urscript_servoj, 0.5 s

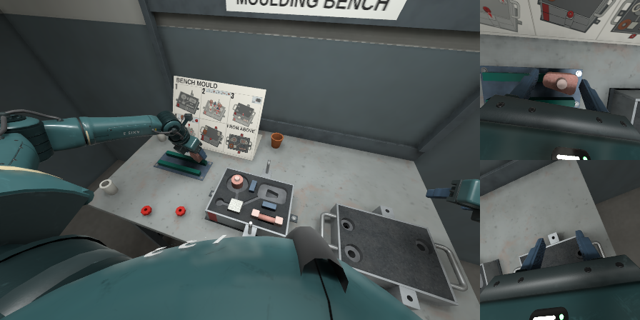R joints 15 74 -15 123 -128 73 46, 460 -382 214, 56 -8 -82, -14 -99 0, 58. L joints 66 64 -89 90 -110 51 24, 520 367 66, 34 -6 -94, -16 -99 0, 78. Torso joints 435. Base. Camera 104 26 581, 63 22 -74, 33 -95 0
servoj([0.2544, 1.2943, -0.2691, 2.1470, -2.2258, 1.2778, 0.8041]) # right
rq_move(120) # right
servoj([1.1579, 1.1090, -1.5549, 1.5794, -1.9119, 0.8866, 0.4134]) # left
rq_move(74) # left
set_torso([0.435])
set_base([0.000, 0.000, 0.0000])

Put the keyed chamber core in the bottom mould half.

servoj([1.1576, 1.1100, -1.5547, 1.5805, -1.9123, 0.8856, 0.4136]) # left
rq_move(167) # left
set_base([0.000, 0.000, -0.0001])
